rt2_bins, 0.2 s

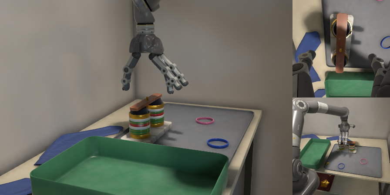R 698 -1 183, 0 0 -100, -97 -24 0, 143, tips 0 -81 178, 30 124 157, 0 85 179, -30 124 157. Camera -20 888 433, 61 -75 -25, -78 -63 -2

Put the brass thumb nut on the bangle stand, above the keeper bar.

0 128 128 128 128 128 128 0 128 124 127 128 128 128 128 128 128 128 128 128
